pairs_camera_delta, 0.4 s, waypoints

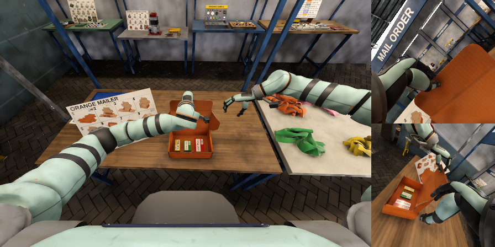R 215 -52 571, -19 70 69, -93 -36 10, 49, tips 13 8 104, 18 70 105, 3 70 105. L 13 -104 589, -1 6 100, 0 100 -6, 0, tips 12 -34 104, 17 -46 105, 3 -46 105. Base. Head 0 50. Camera 1497, 0 -62 -79

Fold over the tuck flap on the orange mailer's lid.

R: position x=+0 y=+0 z=+0 grip=-1 thumb thumb_x=+0 thumb_y=+0 thumb_z=+0 index index_x=+0 index_y=+0 index_z=+0 middle middle_x=+0 middle_y=+0 middle_z=+0 | L: position x=+0 y=+45 z=-21 rotation rx=+10.5 ry=+0.3 rz=-0.2 thumb thumb_x=+3 thumb_y=-19 thumb_z=-8 index index_x=+0 index_y=+11 index_z=-4 middle middle_x=+1 middle_y=+8 middle_z=-4 | base forward=+0 left=+0 turn_left=+0.0
